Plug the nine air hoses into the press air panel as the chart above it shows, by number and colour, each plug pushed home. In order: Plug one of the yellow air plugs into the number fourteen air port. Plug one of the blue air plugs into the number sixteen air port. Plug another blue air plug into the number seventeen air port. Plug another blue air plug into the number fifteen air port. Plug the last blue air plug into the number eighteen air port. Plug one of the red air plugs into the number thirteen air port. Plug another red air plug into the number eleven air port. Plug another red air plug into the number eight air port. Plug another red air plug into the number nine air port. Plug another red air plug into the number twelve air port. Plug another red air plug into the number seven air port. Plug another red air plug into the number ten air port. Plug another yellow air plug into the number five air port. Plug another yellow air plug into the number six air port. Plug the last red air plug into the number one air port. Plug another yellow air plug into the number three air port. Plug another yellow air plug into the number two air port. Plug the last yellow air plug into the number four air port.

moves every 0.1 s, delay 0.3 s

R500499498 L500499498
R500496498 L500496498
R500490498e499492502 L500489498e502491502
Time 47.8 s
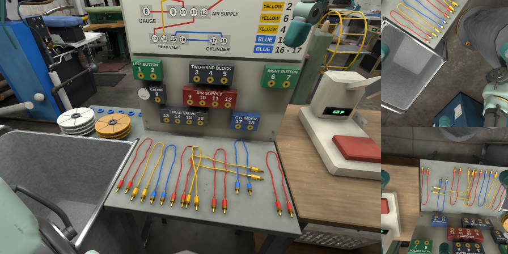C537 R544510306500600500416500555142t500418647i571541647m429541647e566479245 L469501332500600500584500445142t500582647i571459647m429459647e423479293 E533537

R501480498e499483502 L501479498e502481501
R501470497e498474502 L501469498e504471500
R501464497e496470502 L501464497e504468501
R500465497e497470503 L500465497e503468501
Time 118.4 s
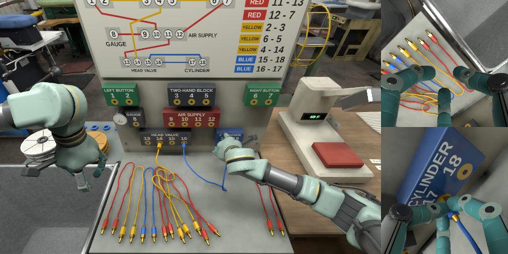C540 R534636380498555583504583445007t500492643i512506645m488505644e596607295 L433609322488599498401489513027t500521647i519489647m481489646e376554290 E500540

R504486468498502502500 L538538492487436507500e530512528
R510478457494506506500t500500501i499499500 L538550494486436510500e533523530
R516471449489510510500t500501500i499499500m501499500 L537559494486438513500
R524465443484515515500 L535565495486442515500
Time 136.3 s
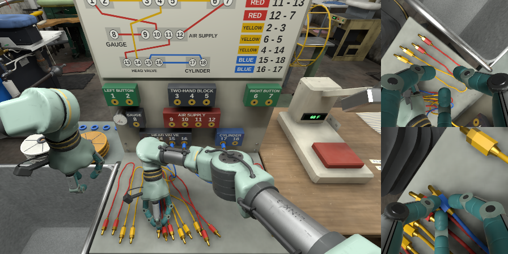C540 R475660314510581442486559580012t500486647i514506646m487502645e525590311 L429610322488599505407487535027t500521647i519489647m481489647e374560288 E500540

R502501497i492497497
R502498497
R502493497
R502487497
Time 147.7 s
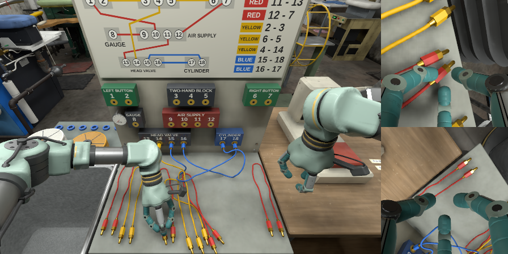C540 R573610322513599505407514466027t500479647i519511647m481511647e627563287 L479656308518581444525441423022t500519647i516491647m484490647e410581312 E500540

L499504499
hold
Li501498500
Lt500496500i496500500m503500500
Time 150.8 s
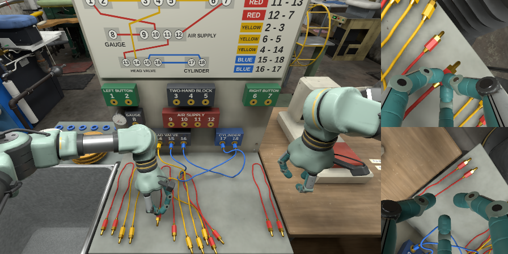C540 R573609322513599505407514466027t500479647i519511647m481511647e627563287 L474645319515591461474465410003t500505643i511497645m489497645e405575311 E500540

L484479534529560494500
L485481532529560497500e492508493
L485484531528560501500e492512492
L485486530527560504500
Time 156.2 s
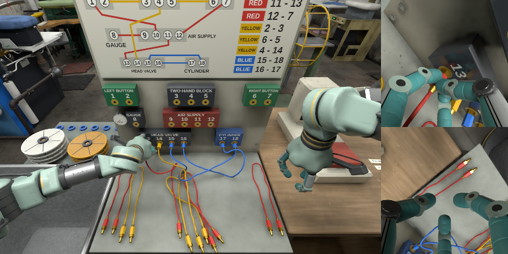C540 R573610323513599505407514466027t500479647i519511647m481511647e626564288 L456636381501557582500418557004t500496637i511494646m489494646e395596297 E500540

R445499498494533501500 L499498495t500514506i493504494m507504494
R428501497493543500500 L499498495t500524509i506496500m494497500
R417507495491550498500e433482558 L499495492t500525510i508493501m492494502
R413514494491553496500e427490555 L499494485t500514505i508492502m491493503
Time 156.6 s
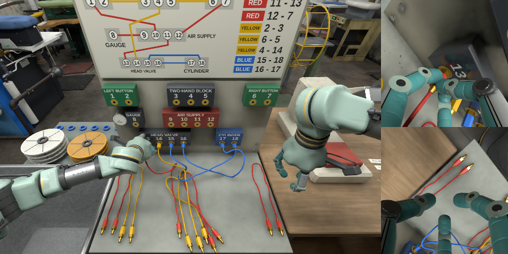C540 R570610323513599503405513472027t500479647i519511647m481511647e624562291 L456636381500557582500418557004t500496637i511495646m489494646e395597297 E500540

R413524494491554494500e423501549 L498488473499499499500i504496501m495496501
R416531496491552493500e423508541 L496481461496497497500i501499500m499499500e494499494
R420539497491549491500e423517534 L490470447490491491500t500499500
R424544497491546490500 L484463436484485486500
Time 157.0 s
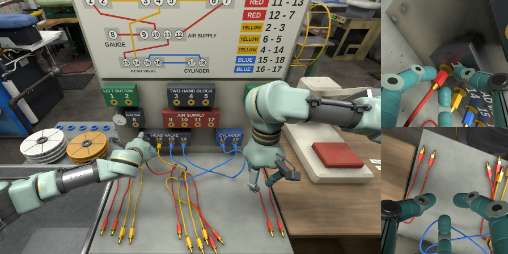C540 R544612321512598486404515524027t500479647i519511647m481511647e607556306 L456635377500555583499417555028t500522647i519489646m481489647e394597294 E500540

R430548497492543490500 L477458430478478481500e478474495
R434550498493540489500 L473456429474473479500e474451502
R440552498493536489500 L469458431471467479500e474434507
R444553499493534489500 L467460434469462479500e473425504
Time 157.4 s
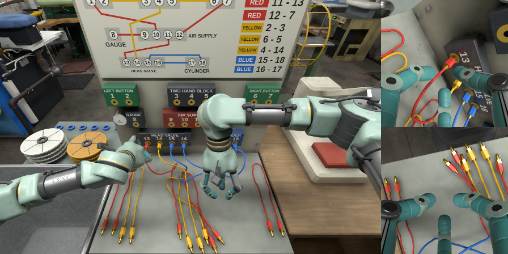C540 R520624320511595471431528566027t500479647i519511647m481511647e584559318 L453627362498564577486424563028t500521647i519489646m481489647e390596291 E500540

R450550499494530489500 L464466438466456481500
R457546499495526490500 L461471442464450484500
R467536498497519493500 L462478449464449488500
R480522498498512496500 L466484460468453492500
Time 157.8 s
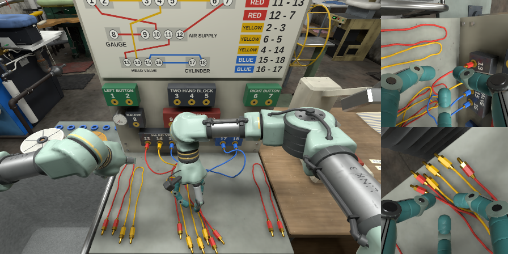C540 R501640319509591459465541584027t500479647i519511647m481511647e563568321 L443616341494584554448451570027t500521647i519489646m481489647e382580291 E500540

L475490472476463495500
L486494484485476498500
hold
hold
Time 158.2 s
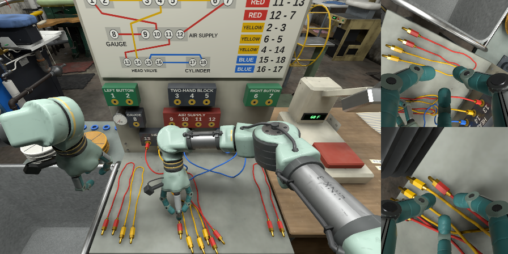C540 R491650319508588453486547587027t500479647i519511647m481511647e549576320 L432610325488598517413481546027t500521647i519489646m481489647e376561289 E500540

L500498499
hold
hold
hold
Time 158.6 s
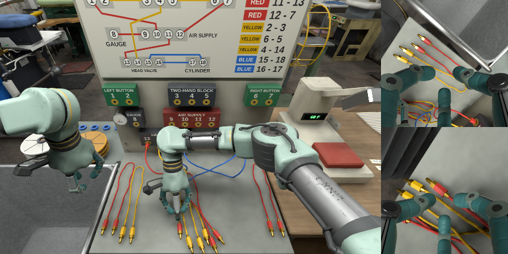C540 R490651319507588453487547587027t500479647i519511647m481511647e548577320 L429609322487599505407486534027t500521647i519489646m481489647e374556287 E500540

hold
R503499499 L503498499
hold
R503499499
L502499498
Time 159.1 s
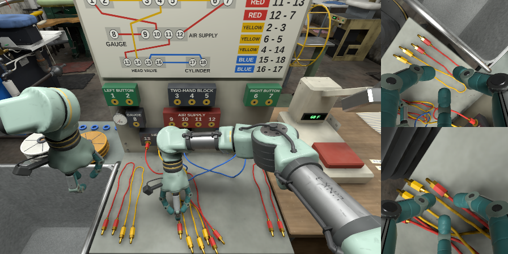C540 R490651319507588453487547587027t500479647i519511647m481511647e548577320 L429609322487599505407486534027t500521647i519489646m481489647e374556287 E500540

hold
hold
hold
R501499493502500502500t500497500i503501500m497502500
R501499488504501505500t500488500i510506500m490506500
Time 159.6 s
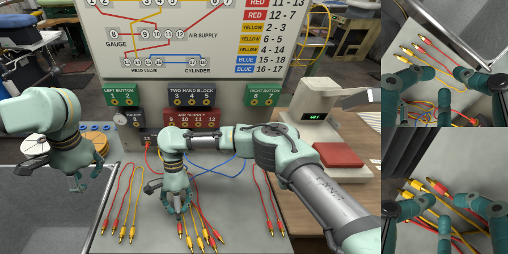C540 R491651319507588453487547587027t500479647i519511647m481511647e549577320 L429609322487599505407486534027t500521647i519489646m481489647e375556288 E500540

R500499483505501507500t500480500i517510500m483510500
R500498482505501508500t500480500i518510500m483510500
R499498481505501508500t500488500i512507500
R499498481505501508500
R499499481506501508500
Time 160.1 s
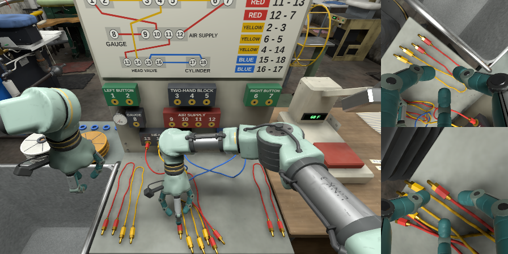C540 R491651317504590456486544589049t500467647i527516647m472516647e552577320 L429609322487599505407486534027t500521647i519489646m481489647e375556288 E500540

R499498481506501509500
R500499481506501509500 L501498499
R500499481505501508500
R501506486503501506500
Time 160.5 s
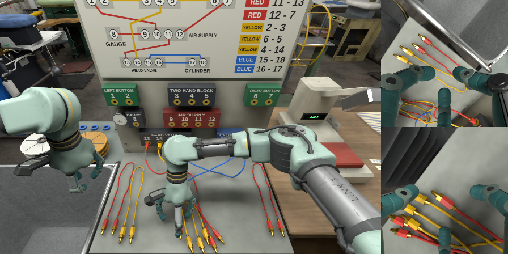C540 R489651311496592461483538591074t500455647i539523647m461523647e559578320 L429609322487599505407486534027t500521647i519489646m481489647e374556288 E500540

R500512491
R500515496
R500514498
R498509498
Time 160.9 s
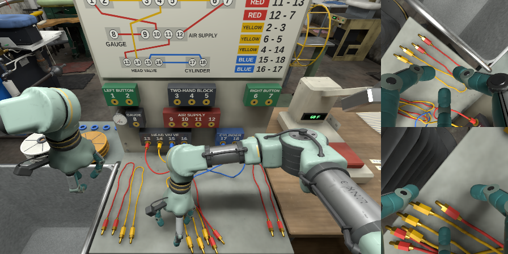C540 R489651306488593467481531593074t500455647i539523647m461523647e564580319 L429609322487599505407486534027t500521647i519489646m481489647e374556288 E500540

R495504498
R491501497
R488500496
R486500496
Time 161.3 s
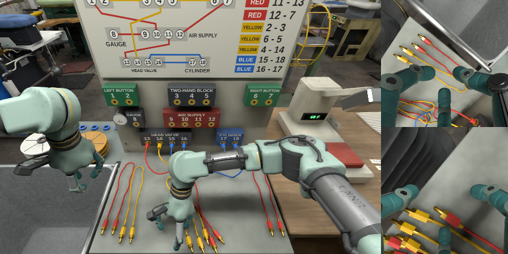C540 R489656306486593467481531593074t500455647i539523647m461523647e565584318 L429609322487599505407486534027t500521647i519489646m481489647e374556288 E500540

R485500496
R484500497
R484500496m501502500
R484500496m501503500
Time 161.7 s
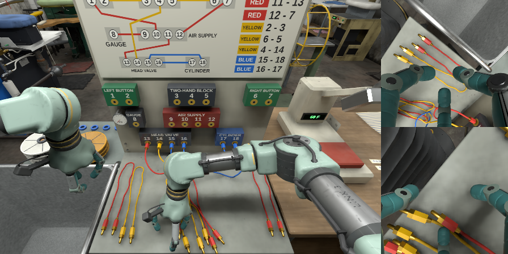C540 R485656305486593467481530593074t500455647i539523647m460522647e561584318 L429609322487599505407486534027t500521647i519489646m481489647e374556288 E500540

R486499496t500504500i496498500m504500500
R491494497t500512500i490494500m511495500
R496489499500500500500t500512500i490494500
R502484508500500497500t500513500i489494500m510494500
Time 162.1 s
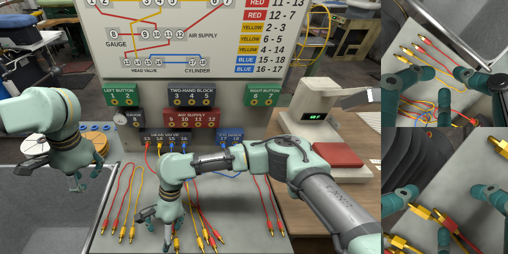C540 R480656305487593467482530593075t500455647i539523647m460522646e556584318 L429609322487599505407486534027t500521647i519489646m481489647e374556288 E500540

R505482517499500493500t500513500i489494500m510494500
R506485524498499489500t500508500i490494500m510494500
R506489527497499488500t500506500i495497500m506497500
R505495525497499488500i496498500m504498500
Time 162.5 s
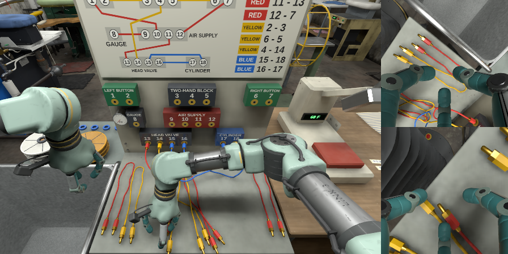C540 R478654305487593467482531593050t500468647i529517647m470517646e554583319 L429609322487599505407486534027t500521647i519489646m481489647e375556288 E500540

R505498522498500490500t500504499i496498499m503498499
R505500515499500492500t500508497i490494496m509495497
R504500510t500499500i500499500m501499500
R503500505500500497500t500497501
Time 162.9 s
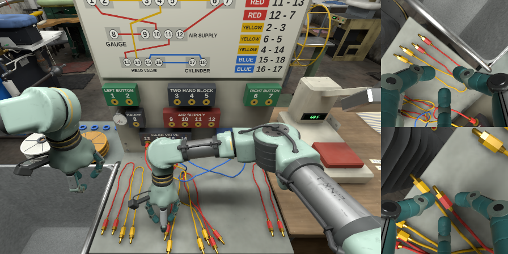C540 R480651312498593464485535592030t500478647i520512647m479512647e548577320 L429609322487599505407486534027t500521647i519489646m481489647e375556288 E500540

hold
Rm499501501
Ri501501500
hold
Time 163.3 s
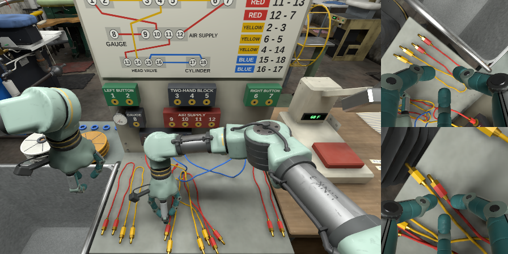C540 R481651317504593463487537592024t500480646i517509646m483510646e544575320 L429609322487599505407486534027t500521647i519489646m481489647e375556288 E500540

hold
R503498500497509501500
R506498500494517501500
R509497502491525501500
R510497502491527500500
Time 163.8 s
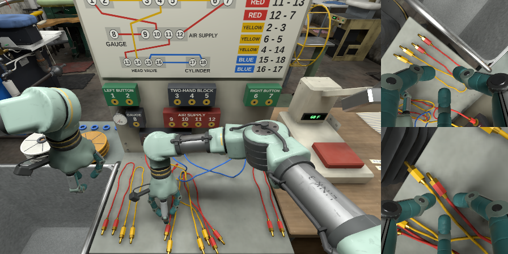C540 R481651317505593463488537592027t500479647i519511647m481511647e543575320 L429609322487599505407486534027t500521647i519489646m481489647e375556288 E500540

R507497501493521500500
hold
hold
hold
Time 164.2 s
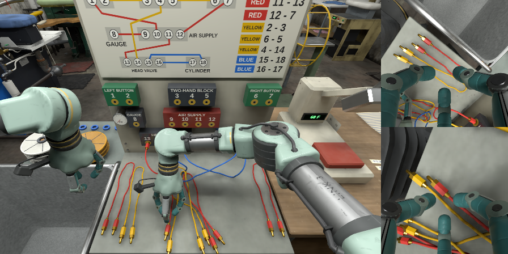C540 R483651318495589456509545589027t500479647i519511647m481511647e548576320 L429609322487599505407486534027t500521647i519489646m481489647e375556288 E500540

R501499499
hold
hold
hold
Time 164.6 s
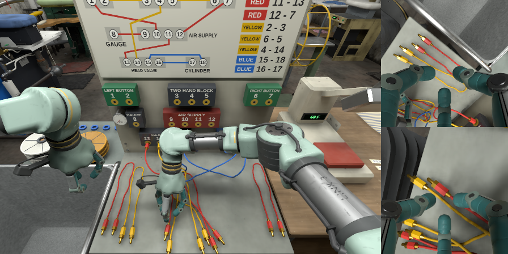C540 R483651318492588454516547587027t500479647i519511647m481511647e551577320 L429609322487599505407486534027t500521647i519489646m481489647e374556288 E500540

R500504488494506502500t500502499i497499499m503498499
R499510478489511503500t500507497i491495496m509495496
R499516475487512503500t500503499i497498499m503498499
R500518480489509503500t500506498i493496497m508496497
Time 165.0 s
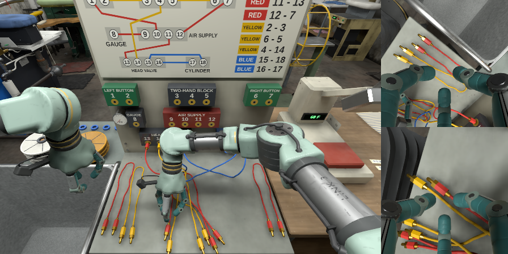C540 R483651318492588454516547587027t500479647i519511646m481511647e551577320 L429609322487599505407486534027t500521647i519489646m481489647e375556288 E500540

R500517488t500499501i501500501m500500501
R500516494497503501500t500497502i504502502m496502502
R500513497
R501510498
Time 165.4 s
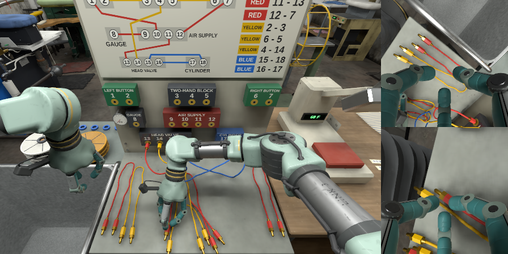C540 R483655311484582445523558578012t500485644i512507644m489507644e554583319 L429609322487599505407486534027t500521647i519489646m481489647e374556288 E500540

R501507498m498501501
Rt500504500i497499501m502500501
Rt500505500i497498501
R501503498t500505500i496498501m503502502
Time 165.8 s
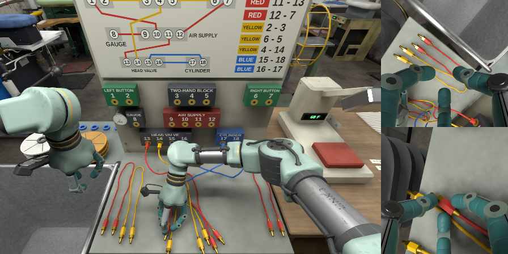C540 R482659311482581444524559577020t500481647i516509646m485507645e554587317 L429609322487599505407486534027t500521647i519489646m481489647e374556288 E500540

Rt500505500i500501500m498504502
Rt500505500m498505501
Rt500501499i497500499m501504500
R501502497t500505497i490496496m508500498
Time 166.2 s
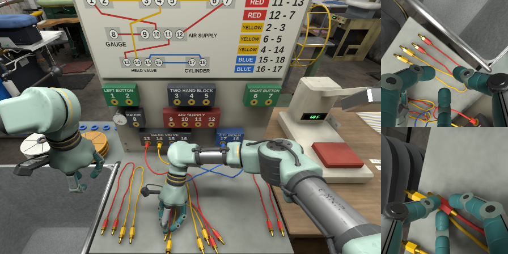C540 R482660311482581444525559577013t500486647i514506647m487503645e553587317 L429609322487599505407486534027t500521647i519489646m481489647e374556288 E500540

hold
hold
hold
R501501498
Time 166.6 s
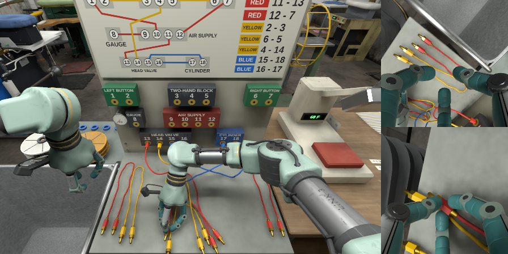C540 R482660311482581444524559577010t500488646i513505646m488503645e553587317 L429609322487599505407486534027t500521647i519489646m481489647e374556288 E500540

R501497498
R501493498
R501486498
R501482498
R501483499t500502499i493498497m507498497
Ri492498496m508497496
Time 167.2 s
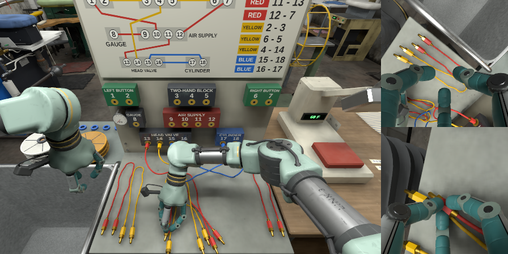C540 R482659311482581444524559577006t500491645i511504645m488504645e554587317 L429609322487599505407486534027t500521647i519489646m481489647e374556288 E500540

Rt500503499i491497496m509497496
Rt500503498i490497495m510497495
Rt500504498i488496494m511496494
Ri487496493m512495493
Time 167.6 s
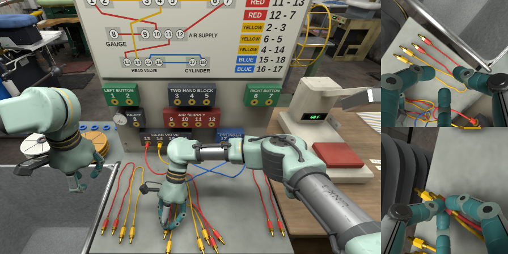C540 R482655311482581444524559577004t500493644i511503645m489504645e555584318 L429609322487599505407486534027t500521647i519489646m481489647e374556288 E500540

R502497498500499501500t500505498i486495493m514495493
R503491500503495503500t500505497i486495492m515494492
R505481502507489506500t500506496i485494491m516494491
R508468506514478511500t500506496i483493490m517493490
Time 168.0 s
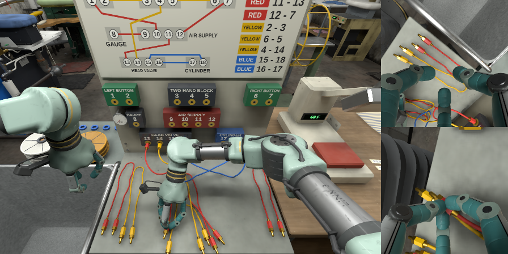C540 R482655311482581444524559577003t500494643i511503645m489504645e555584318 L429609322487599505407486534027t500521647i519489646m481489647e374556288 E500540

R511458509520467516500t500507496i482493489m517493489e515477506
R513451513525457519500t500507496m518492489e517473506
R515449516528450519500t500508496i481492488m519492488e518472505
R516449518529446517500e516473504
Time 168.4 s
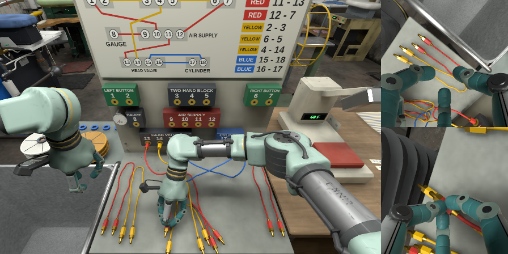C540 R483651311483583447514556582002t500495643i511503645m489503646e557581319 L429609322487599505407486534027t500521647i519489646m481489647e375556288 E500540

R516452520529444515500
R516455521529443512500
R516458523528442509500
R516462524527442505500
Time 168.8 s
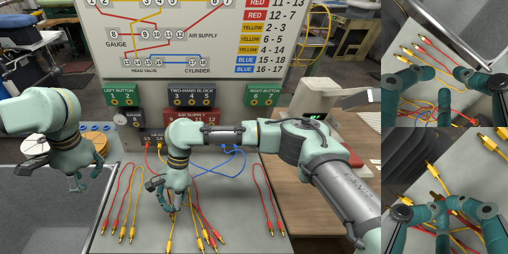C540 R487637317487593464463529588002t500496643i511503645m489503646e563572321 L429609322487599505407486534027t500521647i519489646m481489647e374556288 E500540

R517465526527441501500e508488500
R517469527526441497500e506492500
R516471529526440494500e504496500
R516475530525441490500e505501499
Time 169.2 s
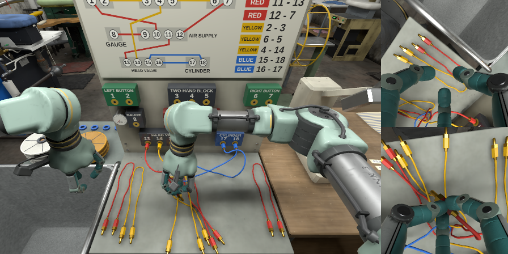C540 R492624324491599487416499555002t500496643i510503645m489503646e567566321 L429609322487599505407486534027t500521647i519489646m481489647e374556288 E500540

R516478531524441487500
R516481533523442483500
R516485535523442480500
R517490536522443477500
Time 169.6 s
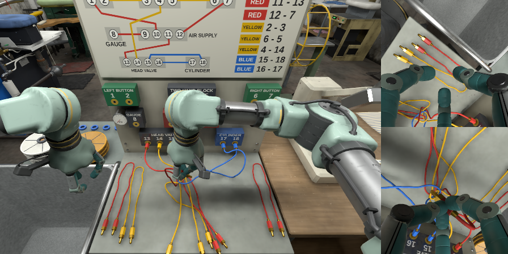C540 R497615334496599511400497494002t500496643i510503645m489503646e569563321 L429609322487599505407486534027t500521647i519489646m481489647e374556288 E500540

R516491538522445474500e505527496
R516495539521448471500e503532495
R515498540519451470500e501536494
R514501540516460473500
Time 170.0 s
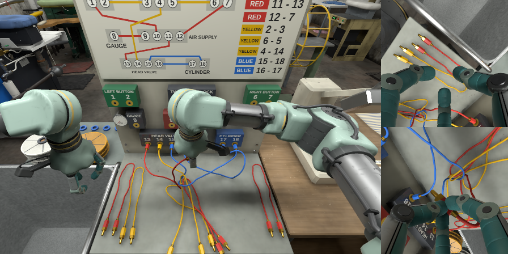C540 R502611346500594534424522439002t500496643i510503645m489503646e571567321 L429610322487599505407486534027t500521647i519489646m481489647e374557288 E500540

R511503539512470479500
R508505534508481487500
R505504527505490493500
R502503517
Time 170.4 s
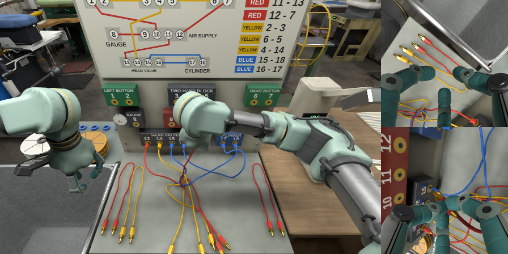C540 R506609359504585553474552419002t500496643i510503645m489503646e572575319 L429609322487599505407486534027t500521647i519489646m481489647e374556288 E500540

hold
hold
hold
hold
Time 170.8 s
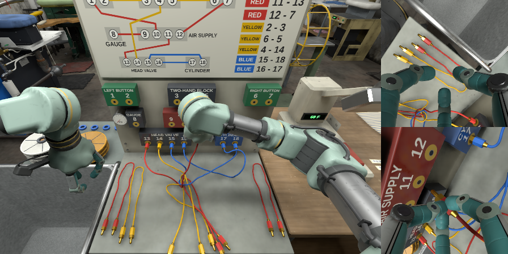C540 R508611369504580559494560420002t500496643i510503645m489503646e572580318 L429609322487599505407486534027t500521647i519489646m481489647e374556288 E500540

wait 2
R502498504503497500500
R502498509506494500500
R503498513507494500500
R502499514
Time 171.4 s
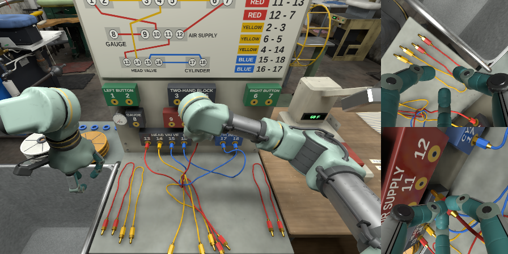C540 R508611370504580560494560420002t500496643i510503645m489503646e571581318 L429609322487599505407486534027t500521647i519489646m481489647e374556288 E500540

R502498514
R502498513
R502497512
R502497510
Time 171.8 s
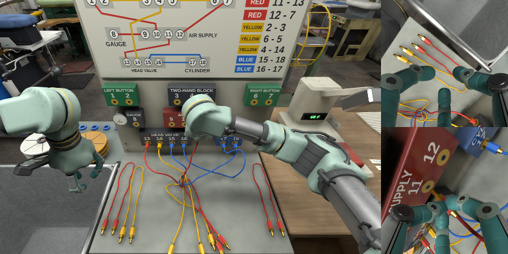C540 R508611373501576564498565424002t500496643i510503645m489503646e573583317 L429609322487599505407486534027t500521647i519489646m481489647e374556288 E500540

hold
hold
Rt500506496
hold
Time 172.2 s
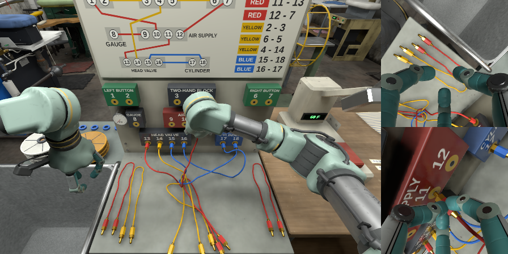C540 R508611377501576565499565424001t500497642i510504646m489504646e572583317 L429609322487599505407486534027t500521647i519489646m481489647e374556288 E500540

hold
R503498501506500500500t500509494i478489484m523490484
R503498501512500500500t500516488i469484474m531485474
R504498500518500500500t500517487i468483472m532484472
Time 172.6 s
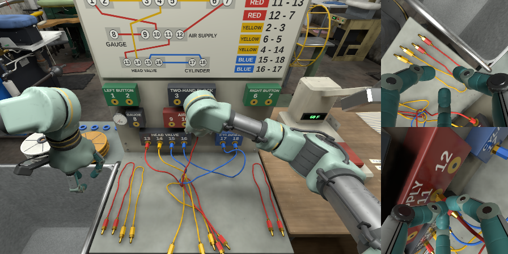C540 R508611378501576565499565424001t500497642i510504646m489504646e572583317 L429609323487599505407486534027t500521647i519489646m481489647e374556288 E500540

R504498501522500500500m533484472
R504497503523500500500t500514490
R503496505521500500500
R503495508515500500500m533483471
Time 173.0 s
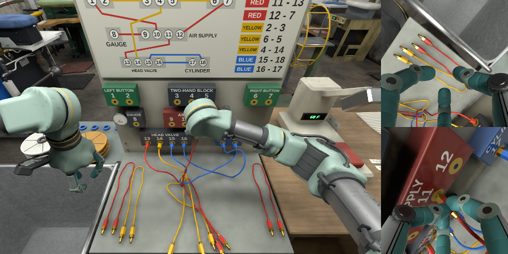C540 R508611378500569572499572431000t500501640i510505646m489504646e573585316 L429609323487599505407486534027t500521647i519489646m481489647e374556288 E500540

R504495511
R504494514504501500500
R504494514501501500500
R504493511500501500500
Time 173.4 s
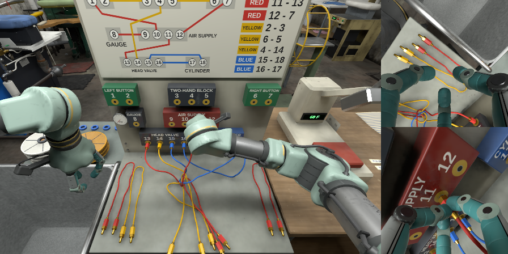C540 R508611379500556583500583444002t500502639i510505646m489505646e576590314 L429609323487599505407486534027t500521647i519489646m481489647e374556289 E500540

R504494511500501500500
hold
hold
hold
